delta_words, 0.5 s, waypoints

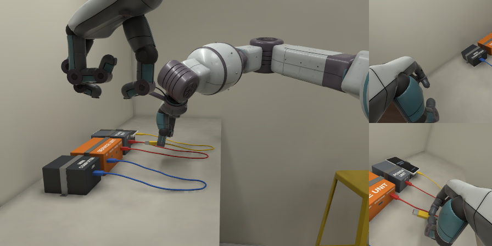R -70 273 907, -19 98 5, 7 -4 100, 0, tips 24 46 133, 28 65 136, 9 54 85. L -105 62 433, 0 100 0, 99 0 -17, 16, tips 24 -32 133, 25 -84 135, 9 -54 93. Base. Camera 337, 0 22 98, 100 0 0

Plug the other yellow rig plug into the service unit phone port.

R left 35 down 31 near 12 cw 11 tipright 1t501506498i501494497m500501496 L down 1 tipaway 0 open 1t500501500i500500500m500500500 B500500500
